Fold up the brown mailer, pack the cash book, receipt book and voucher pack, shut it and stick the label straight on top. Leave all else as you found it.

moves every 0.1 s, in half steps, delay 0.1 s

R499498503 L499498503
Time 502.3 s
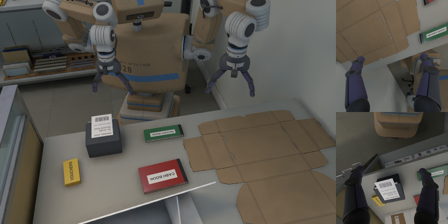C543 R444679469500600500599500485126t500426646i500574647e400607506 L550658441500600500401500515126t500575646i500426647e538601495

R499494503 L499494503
R499484503e503496490 L498482505e504490498
R497470503e501486487 L498468505e502474499
R497458503e504474488 L498456505e504462498
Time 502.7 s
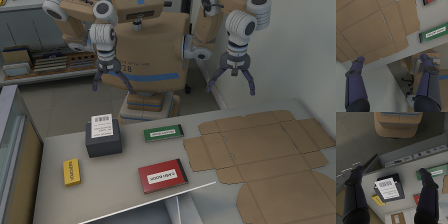C543 R444677469500600500599500485126t500426646i500574647e400607506 L550656441500600500401500515126t500575646i500426647e539600496

R500448504498500501500e508466493 L499448503498500501500e515460500
R500440504e513462501 L499440503e528460504
R499446503e512460504 L499446503e521462504
R499454503e510462503 L499452503e511462500
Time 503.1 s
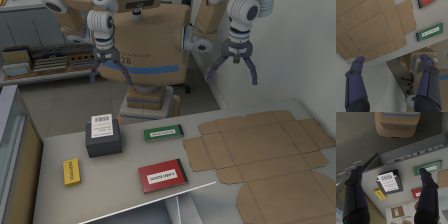C543 R444665469500600499599500485126t500426646i500574647e401600505 L550645441499600499401499515126t500575646i500426647e542591497

R496458502e507462501 L496456502e503462497
R496454502e508458503 L496452502e506460500
R499456503e509460505 L497454503e504462500
R499456503e508460503 L499454503e502460499
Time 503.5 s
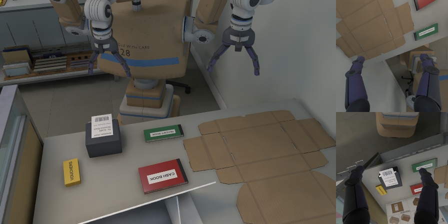C543 R444656469500600500599500485126t500426646i500574647e402591506 L550636441499600499401499515126t500575646i500426647e544582498

R499456503e505460502 L499456503e499458498
R497456503e504460500 L499456503e498460496
R497454503e505458502 L499454503e497458499
R499456503e507460501 L499454503e497458499
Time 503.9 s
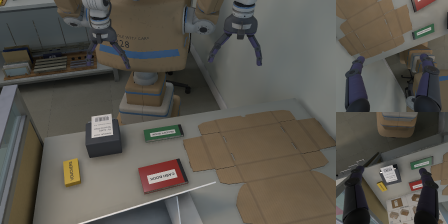C543 R444647469500600500599500485126t500426646i500574647e403581507 L550627441499600499401500515126t500575646i500426647e544573499

R499462503e504462498 L497462503502500499500e501464491
R498474501502500499500e500470494 L496472502e494468490
R496488502
hold
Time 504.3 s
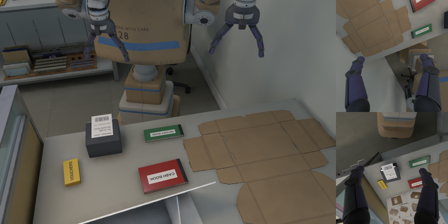C543 R444640469500600501599500485126t500426646i500574647e403573506 L550620441500600500401500515126t500575646i500426647e542563499

hold
hold
hold
hold
R499498503 L499498503
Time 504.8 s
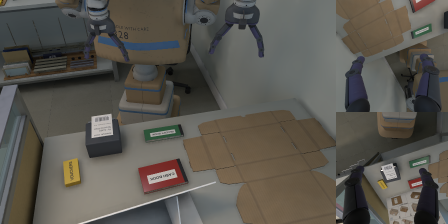C543 R444640469500600501599500485126t500426646i500574647e403573506 L550620441500600500401500515126t500575646i500426647e543564499

L503504503501498497500
L507512506505494496500
L512520508508490494500
L517528510512488493500
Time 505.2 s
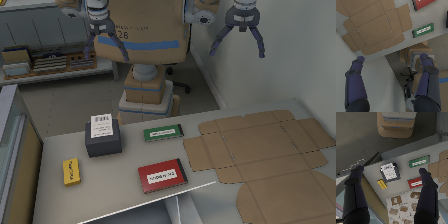C543 R444640469500600501599500485126t500426646i500574647e404573506 L552622441501600503401501512126t500575646i500426647e542564498

L524536512514484492500
L528542515517482489500
L532548519520478485500
L537552526524474484500
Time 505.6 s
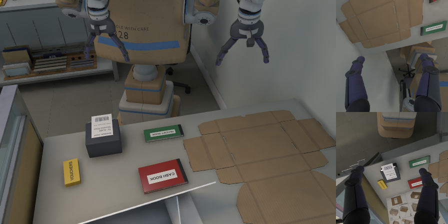C543 R444640469500600501599500485126t500426646i500574647e404573506 L558631444507599515400507500126t500575646i500426647e540567493

L543556532527472480500
L548558539527472476500
L551556544529470471500
L552552552532466467500
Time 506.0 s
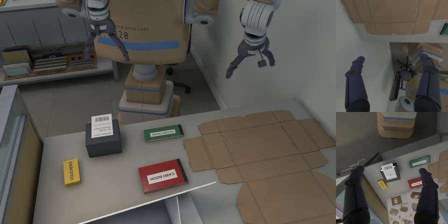C543 R444640469500600501599500485126t500426646i500574647e403573506 L568643451516592536404524482126t500575646i500426647e537573485

L555548560532466463500e484564446
L557540565533466459500e480570446
L555532570533466454500e477576449
L554520573533468448500e477582453
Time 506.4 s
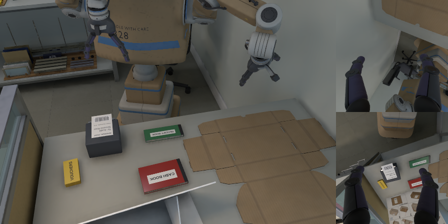C543 R444640469500600500599500485126t500426646i500574647e403573506 L580653463526574562422554469126t500575646i500426647e533586474

L550510575535470443500
L545496572533474439500
L540486570534476434500
L533474564532480431500
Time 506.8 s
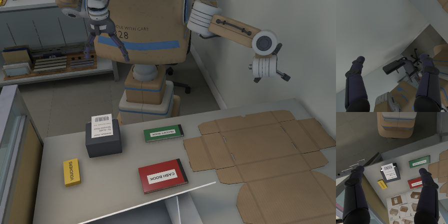C543 R444640469500600501599500485126t500426646i500574647e403573506 L591654479535543583459587472126t500575646i500426647e527604465

L525464555531486427500e477614486
L514456544532492424500e476620495
L501452534531498422500e474622506
L489448522528506420500e473622520
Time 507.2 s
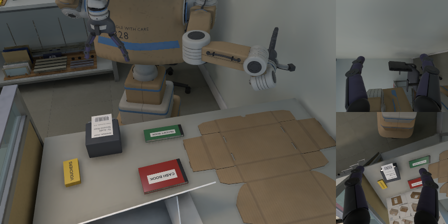C543 R444640469500600501599500485126t500426646i500574647e403573506 L596646489539504592512599491126t500575646i500426647e521627462

L481448508524514417500
L481446491522524411500
L488438466515542399500
L499428440508558393500e510604550
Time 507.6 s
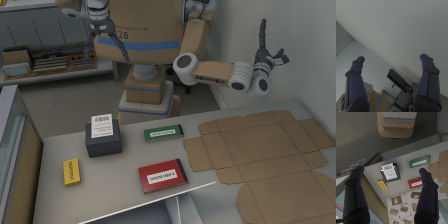C543 R444640469500600501599500485126t500426646i500574647e403573506 L593634489540465585568573498126t500575646i500426647e516652468

L504424420502568400500e525578540
L500422411500570411500e536558529
L488422408504570420500e540548525
L470426406508572423500e545544525
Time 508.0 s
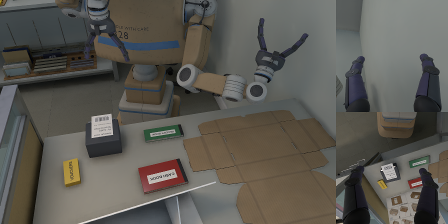C543 R444640469500600501599500485126t500426646i500574647e404573506 L594617471540436565590513458126t500575646i500426647e520669475

L453434411513570426500e549540525
L436442418518566428500e556538525
L424452436524552432500e565534527
L415458461528530432500e583534533
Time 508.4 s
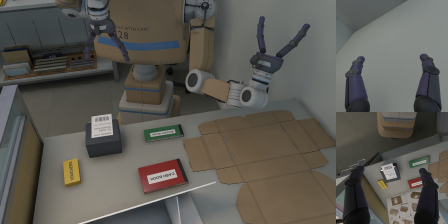C543 R444640469500600501599500485126t500426646i500574647e403573506 L582604452527414542556479420126t500575646i500426647e529676480

L412462495528496430500e604528537
L412466523521460429500e623516541
L411472536508434430500e629500540
L403478533493424429500e630482538
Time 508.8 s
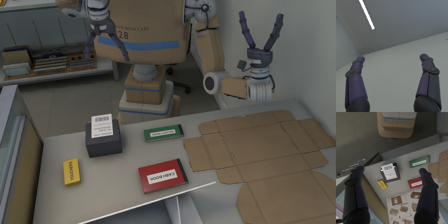C543 R444640469500600501599500485126t500426646i500574647e403573506 L563597451480405525552468421126t500575646i500426647e547682487

L390490521482424425500e631462535
L383508505476430419500e628442532
L388532490474440416500e620428529
L402558477475450417500e606420528
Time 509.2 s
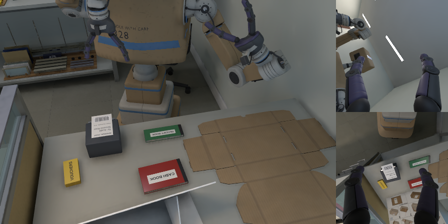C543 R444640469500600501599500485126t500426646i500574647e403573506 L539598453426434511556429458126t500575646i500426647e572676494

L419580471475456417500e594412529
L442596470475462417500e582408531
L470606474473468418500e570408534
L498612479474474420500
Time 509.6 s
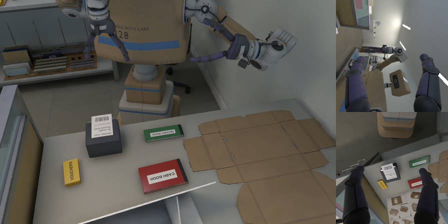C543 R444640469500600501599500485126t500426646i500574647e403573506 L523618446401487493514402485126t500575646i500426647e591660500

L521614487476478421500
L541614494477484423500
L559606502481490428500
L571596510485494431500
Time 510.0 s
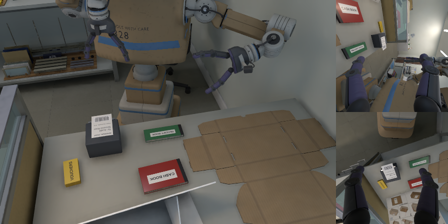C543 R444640469500600501599500485126t500426646i500574647e403573506 L529645443410537478462408501126t500575646i500426647e601642508

L580586517488498434500e519424535
L587576523490500439500
L590562530494502444500
L588552535496504448500
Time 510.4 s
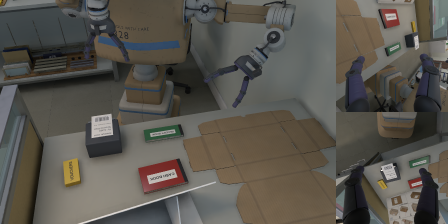C543 R444640469500600501599500485126t500426646i500574647e403573506 L547664445435571472425435508126t500575646i500426647e606626516

L582542538498504453500
L579532539500504459500
L569524537503506464500
L562520535502506469500
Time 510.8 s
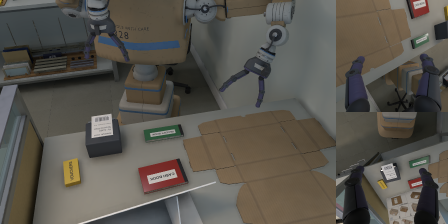C543 R444640469500600501599500485126t500426646i500574647e403573506 L565673452460588473408462511126t500575646i500426647e606615523

L554514532502504473500
L544508527504502477500
L533504523503502481500
L522502517502502488500
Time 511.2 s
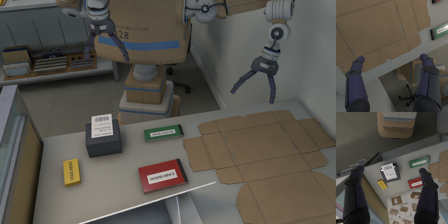C543 R444640469500600501599500485126t500426646i500574647e403573506 L577676457476594476403478513126t500575646i500426647e605608527

L513498512501502493500
hold
hold
hold
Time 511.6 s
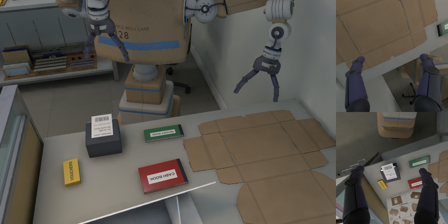C543 R444640469500600501599500485126t500426646i500574647e403573506 L580677459480595477403483514126t500575646i500426647e605607528

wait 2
L497494503
hold
L498494505
L497496503
hold
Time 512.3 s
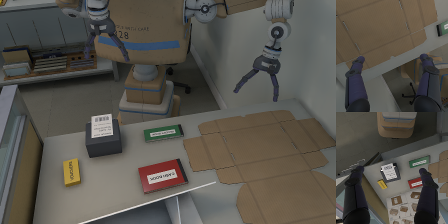C543 R444640469500600501599500485126t500426646i500574647e403573506 L579676459480595477403483514126t500575646i500426647e605606528

Le503508497
Le505516496
Le508528493
Le507530491
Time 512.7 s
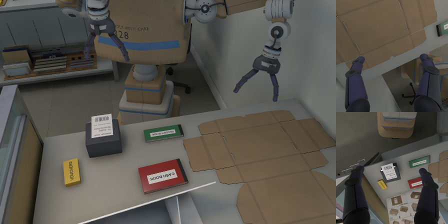C543 R444640469500600501599500485126t500426646i500574647e403573506 L579676459480595477403483514126t500575646i500426647e605608528

R489506505501492502500t500512500i500488500 L488506498501500502500e508540482
R472520505502474506500e490494506 L470522491500500506500e506546472
R452536504506456508500t500510499i500490499e484488513 L449542482502500510500e503546464
R438546508509444511500t500507499i500490499e485490511 L434556477502500514500
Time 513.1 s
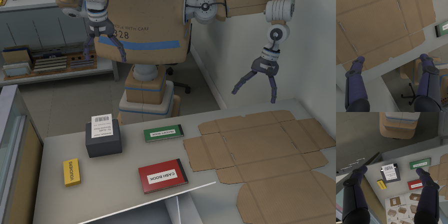C543 R441643469498600501600502494112t500436647i500564647e402572507 L577679458477595477403480514126t500575646i500426647e606615525

R432554508512436513500t500506500i500489500e485498500 L431566479499500520500
R429556507513432512500t500506500i500488500 L434572486497500525500
R428558508516432513500t500506500i500495500 L444558499492498527500
R428558508518432512500t500507500i500496500 L454528514484498528500
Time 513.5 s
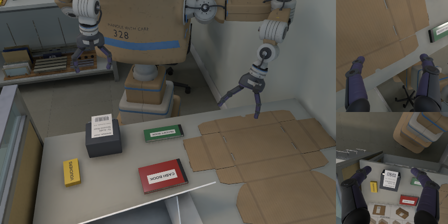C543 R426655470486599507589509544088t500445646i500550647e397572507 L561695454462590478407465514126t500575646i500426647e606622520

R428558510520434511500t500501500 L463484520480498521500
R430554509519436509500t500505501i500484499 L469438515484498509500
R436550507520442507500t500502500i500499500e497522477 L468410502491498499500
R446542505518452508500i500499500e496526474 L463400489496500495500
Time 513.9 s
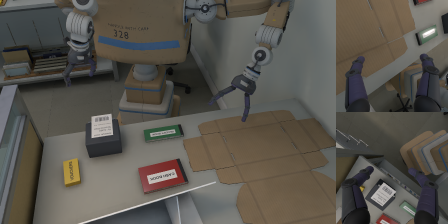C543 R412667472476596512562506578079t500449646i500544647e396574504 L554691456453583469412457517126t500575646i500426647e606613527

R463530504513466505500t500501499i500506500e497524477 L465416484500500494500
R484512502505484502500t500501500 L478448489500500496500
Ri500503500 L490472496501500497500e504538472
L490480497e499548466
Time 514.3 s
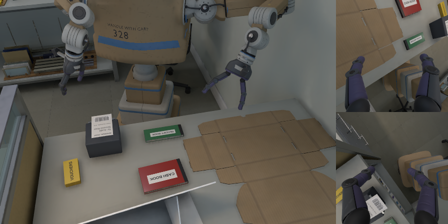C543 R404673472470594514541499591077t500452646i500545646e394578500 L548676453457584467410460517126t500575646i500426647e606615524

L490482496501500497500
R497498503500500500500 L490482497
L491482499e493538466
L489480500501500497500e493522468
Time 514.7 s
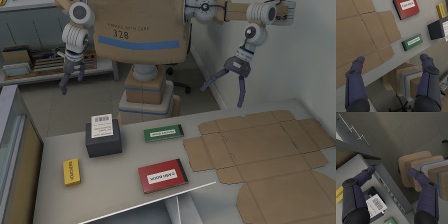C543 R404673472469594514541500591078t500452646i500547647e394578500 L546672452458585467409461517126t500575646i500426647e606625517

R499498503e504502498 L490480497500500496500e493500473
L490480496e494492479
Re504502500 L490478496e494486481
Re504502498 L488476496501500497500e492480480
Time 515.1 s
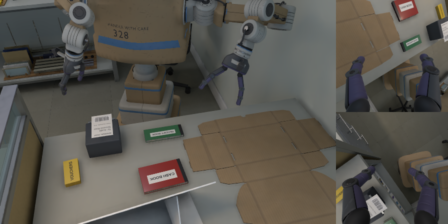C543 R404673473469594514541499591078t500452646i500547647e394578500 L544669451459585468409463517126t500575646i500426647e604626512

L484470493500500496500e488472475
L483466490500500496500e485464474
L480466489502500495500e486462471
L480464489502500495500e482460471
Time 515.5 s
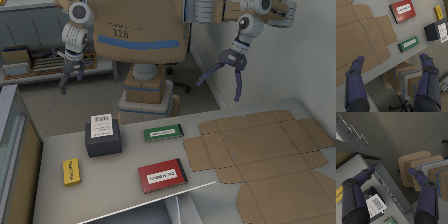C543 R404673472469594514541500591078t500452646i500547647e394578500 L542663449461587468408465517126t500575646i500426647e603620507

L480464489502500495500e480458473
L471450482501500493500e469442465
L456426471503500490500e449414454
L444414464504500488500e428396452
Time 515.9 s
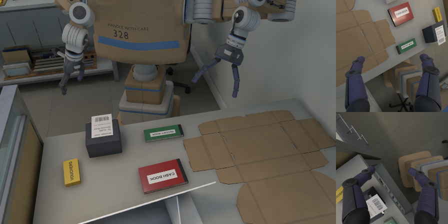C543 R404673473469594514541500591078t500452646i500547647e394578501 L537656445465589470407468516126t500575646i500426647e598610501

L439412462505500487500e412388458
L439416462505500487500e400392472
L443418461505500487500e388396485
L449424465504500490500e387410494
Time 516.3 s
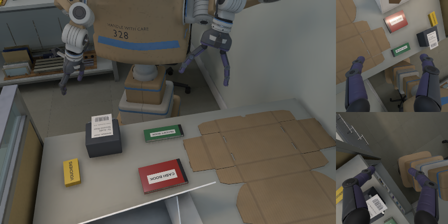C543 R404673472469594514541500591078t500452646i500547647e394578500 L526638437473593474404476515126t500575646i500426647e580587493

L456436473503500490500e394430500
L472458484e427460502
L487482495e470486500
hold
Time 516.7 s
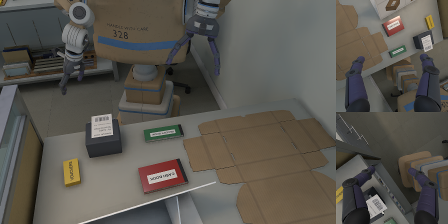C543 R404673473469594514541499591078t500452646i500547647e394578501 L517625431479595477403482515126t500575646i500426647e560572493

hold
hold
hold
L499498503
R497496503
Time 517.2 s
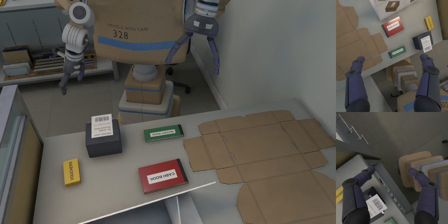C543 R404673472469594514541499591078t500452646i500547647e394578501 L517625431479595476403482515126t500575646i500426647e559572493

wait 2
L499498503
hold
B500500502
B500502509
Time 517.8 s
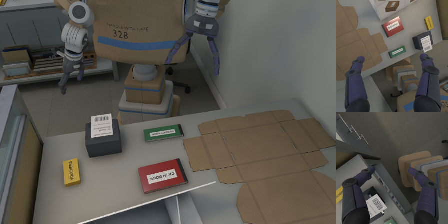C543 R404673473469594514541500591078t500452646i500547647e394578501 L517625430479595476403482515126t500575646i500426647e559572493

B500506521
L502498504 B500510534
B500513547
B500515558
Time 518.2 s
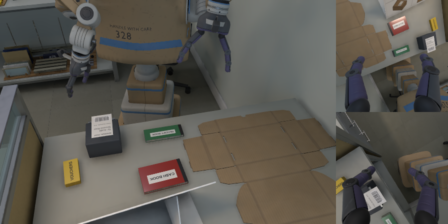C543 R413673468469594512534499594078t500452646i500547647e399578496 L529625434481595475402482507126t500575646i500426647e565572498

B500517565
B500519573
B500521577
R500498504 B500521578
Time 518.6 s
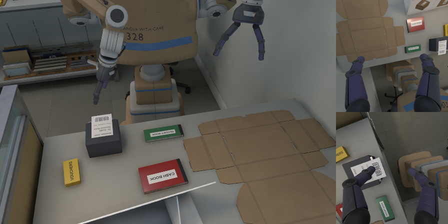C543 R438673458467594505514499599078t500452646i500547647e418578484 L559625448486595472402482488126t500575646i500426647e580572517

B500520575
B499519571
B499518565
B500515556
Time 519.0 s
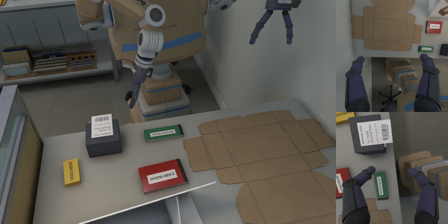C543 R468673454466594498492499600078t500452646i500547647e443578474 L588625470493595469407482467126t500575646i500426647e594572542

B500512545
L493498499502500499500 B500509533
B500505519
hold
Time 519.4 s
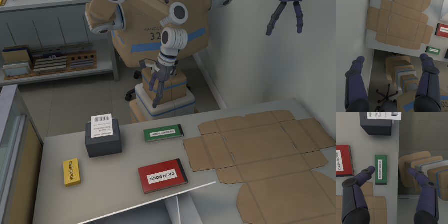C543 R485673454467594494481499598078t500452646i500547647e459578471 L601625485496595469412482456126t500575646i500426647e599572559

R496498500
hold
hold
hold
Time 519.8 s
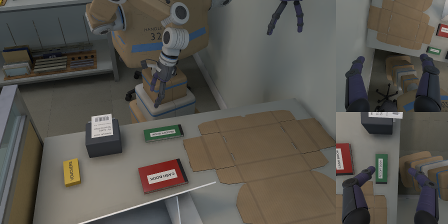C543 R485673454467594494480499598078t500452646i500547647e461578471 L601625485497595469412482455126t500575646i500426647e599572560

hold
hold
R507518491
R519538477e529544475
R529556466e543560474
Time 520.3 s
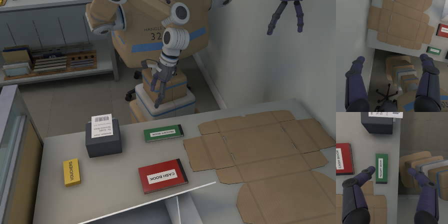C543 R486674453467594494480500598078t500452646i500547647e462579470 L601625485497595469412482455126t500575646i500426647e599572560

R532562463498498501500e548564480
R530558468e543564483
R524548475e531556485
R511526485
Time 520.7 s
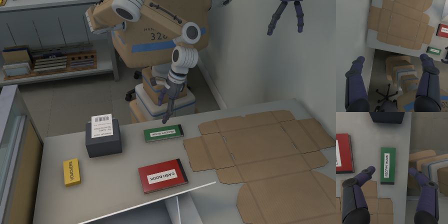C543 R493687446466594494480499598078t500452646i500547647e471592465 L602625485497595469412482455126t500575646i500426647e599572560

hold
R498498501
hold
hold
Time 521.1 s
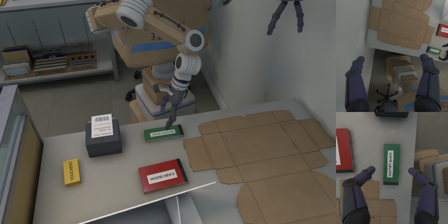C543 R494690444466594493479500598078t500452646i500547647e473596465 L601625485497595469412482455126t500575646i500426647e599571561

hold
hold
R499498503
hold
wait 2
